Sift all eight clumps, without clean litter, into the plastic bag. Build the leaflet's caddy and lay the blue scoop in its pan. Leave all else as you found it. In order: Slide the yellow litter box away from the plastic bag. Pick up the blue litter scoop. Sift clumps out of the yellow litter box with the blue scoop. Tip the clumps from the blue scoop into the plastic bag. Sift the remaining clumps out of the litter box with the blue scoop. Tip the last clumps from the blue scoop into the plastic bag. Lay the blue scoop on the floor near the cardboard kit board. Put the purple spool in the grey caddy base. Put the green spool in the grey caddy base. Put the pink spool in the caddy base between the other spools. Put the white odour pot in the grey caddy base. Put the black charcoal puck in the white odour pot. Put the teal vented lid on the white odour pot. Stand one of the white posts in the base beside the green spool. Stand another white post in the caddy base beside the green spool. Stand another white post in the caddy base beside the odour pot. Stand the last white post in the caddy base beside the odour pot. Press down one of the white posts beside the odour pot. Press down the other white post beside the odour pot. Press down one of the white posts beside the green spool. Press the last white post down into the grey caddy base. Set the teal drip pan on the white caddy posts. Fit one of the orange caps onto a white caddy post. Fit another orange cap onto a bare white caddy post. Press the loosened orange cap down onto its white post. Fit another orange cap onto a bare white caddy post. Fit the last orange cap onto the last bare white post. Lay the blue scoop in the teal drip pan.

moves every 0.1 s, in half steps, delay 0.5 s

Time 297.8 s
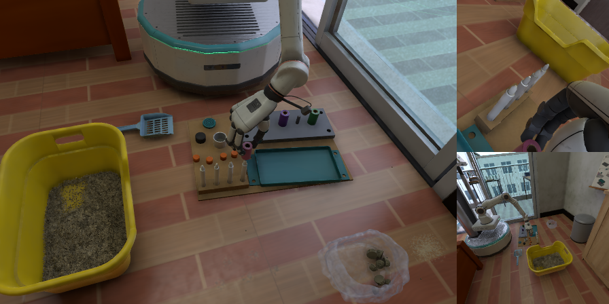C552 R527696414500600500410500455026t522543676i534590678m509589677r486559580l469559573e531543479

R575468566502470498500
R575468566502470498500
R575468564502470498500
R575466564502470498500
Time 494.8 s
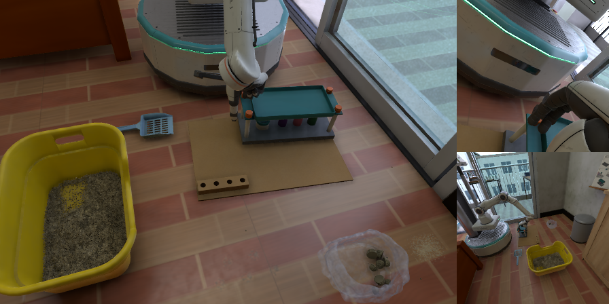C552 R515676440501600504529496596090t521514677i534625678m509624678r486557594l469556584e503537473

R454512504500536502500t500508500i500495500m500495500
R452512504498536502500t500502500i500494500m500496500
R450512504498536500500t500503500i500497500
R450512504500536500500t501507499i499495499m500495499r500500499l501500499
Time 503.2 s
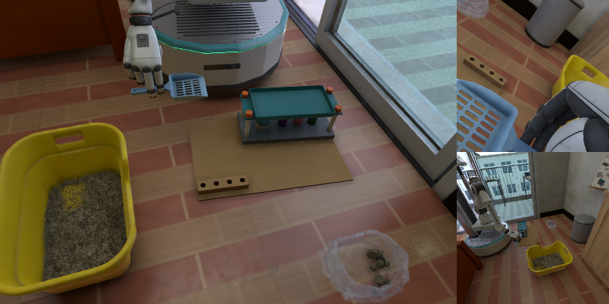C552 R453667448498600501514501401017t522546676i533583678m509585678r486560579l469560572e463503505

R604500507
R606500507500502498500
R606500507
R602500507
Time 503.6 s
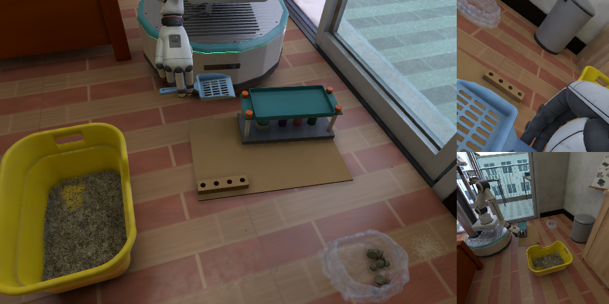C552 R473667449499600501513501401017t522546676i533583678m509585678r486560579l469560572e473501501

R602500507500500500500
R604500507
R606500505500500498500
R604500507
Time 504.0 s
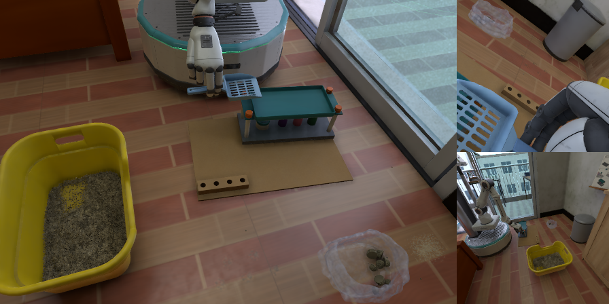C552 R500667451498600501511502401017t522546676i533583678m509585678r486560579l469560572e495500498

R604500507500500498500
R604500505
R596504505
R586510504500502500500
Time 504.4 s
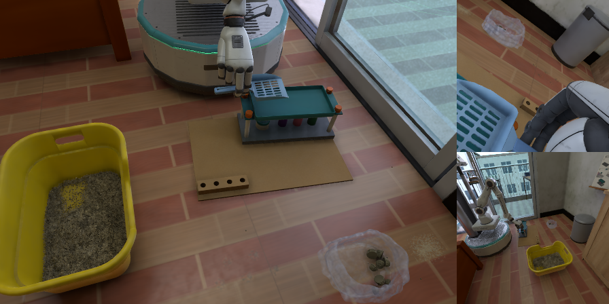C552 R522668452498600501511502401017t522546676i533583678m509585678r486560579l469560572e512501501

R554522505
R522528503500500498500
R504520500t500517495i499492497m499490496
hold
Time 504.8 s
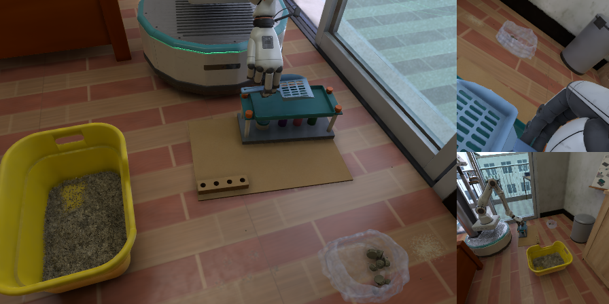C552 R543668454498600502511502401017t522546676i533583678m509585678r486560579l469560572e524502504

hold
hold
hold
hold
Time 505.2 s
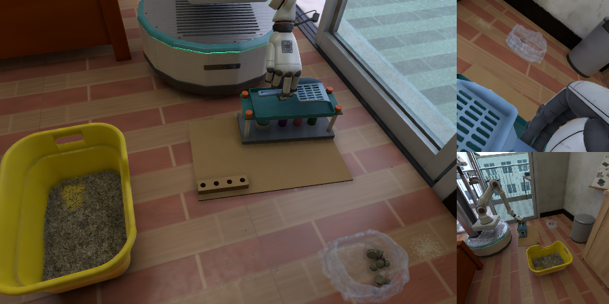C552 R555673455497600502510502400017t522546676i533583678m509585678r486560579l469560572e534507505

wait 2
R496508498496502498500
R496520496492504496500
R498528496492502496500
R500528498
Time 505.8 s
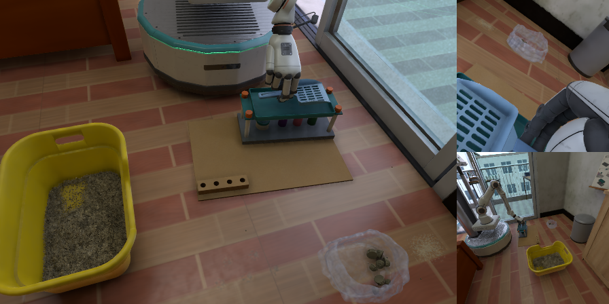C552 R555674454498600502510502401017t522546676i534583678m509585678r486560579l469560572e534508504

R500526500
R500520500
R500510500
R500502500
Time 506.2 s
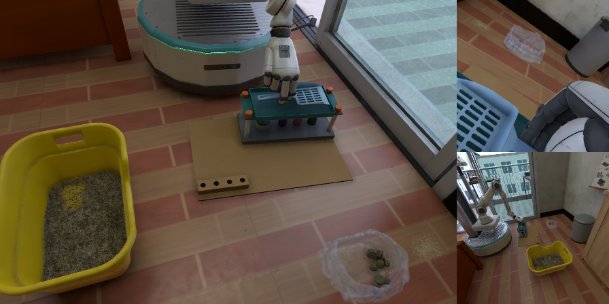C552 R555677454500600499508499400017t522546676i534583678m509585678r486560579l469560572e535510502

hold
hold
R500498500
hold
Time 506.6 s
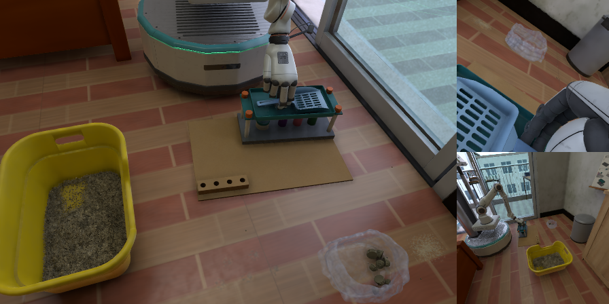C552 R555682453501600497508497400017t522546676i534583678m509585678r486560579l469560572e538516499

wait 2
Rt499511497i499496499m500494498
R498500502t500502500i500499500m500499500
Rt500499500i500501500m500501500
Rt500498500i500501500m500501500
Rt500498500i500502500m500502500
Rt500497500i500503500m500502500
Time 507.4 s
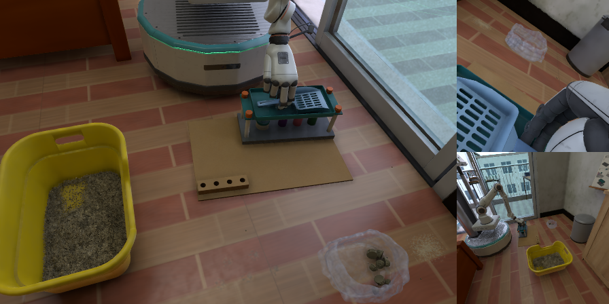C552 R555682453501600497508497400017t522546676i534583678m509585678r486560579l469560572e538516499

Rt500492500i500510499m500509499r501499502l500498503
Rt500487500i500511500m500510499r501499505l500498504
Rt500487501r501496507l500497508
Rt499489501r500498509l500499504
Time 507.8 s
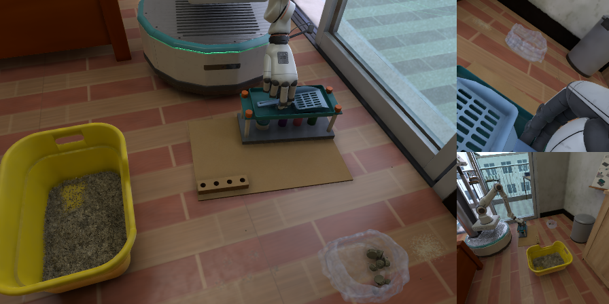C552 R555682453501600497508497400021t522544676i534585678m509587678r486560579l469560572e538516499

Rr499499506l501500502
Rr499500506l501500502
hold
Rr500500503l500500502
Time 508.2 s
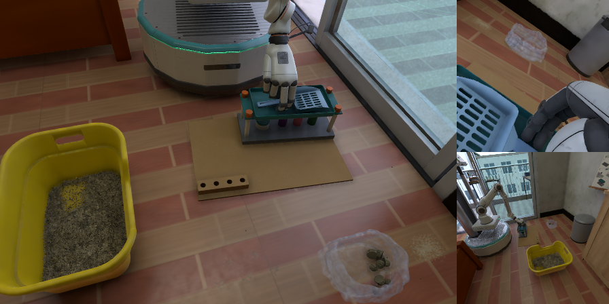C552 R555682453501600498508497400041t522535676i534596678m509597677r487559584l469557577e538516499

R500496500t500498500l500500502
R500480500t500499501l500500502
R500456500t500503500
R500430500t500506500l501499501
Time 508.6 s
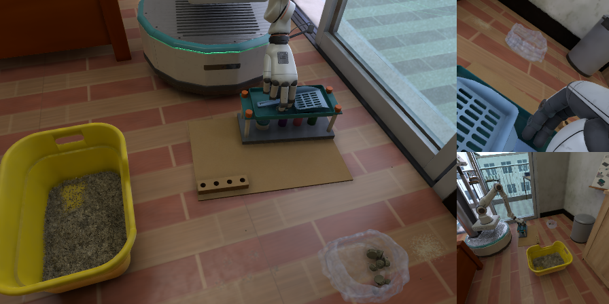C552 R555682453501600498508498400045t521531676i534597678m509598678r486557592l469557581e538516499

R498416500t500506500l501499501
R500404500t500504500l501499501
R500406500
R500408500
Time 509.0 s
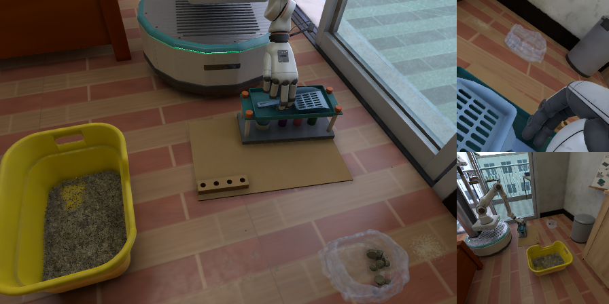C552 R555679453501600498508497400047t521529677i534597678m509598678r486557594l469557583e537515500

R498422500
R500442500
R500464500
R500484500
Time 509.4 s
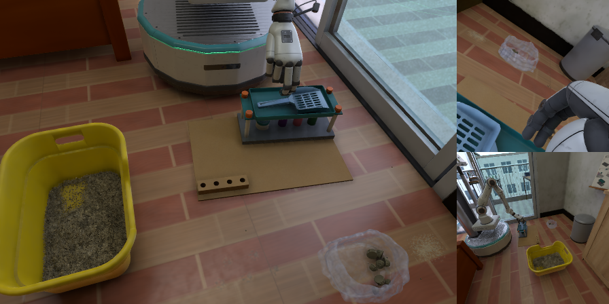C552 R555661453501600497508497400041t521535677i534597678m509598678r486557594l470556584e529501510

hold
hold
hold
hold
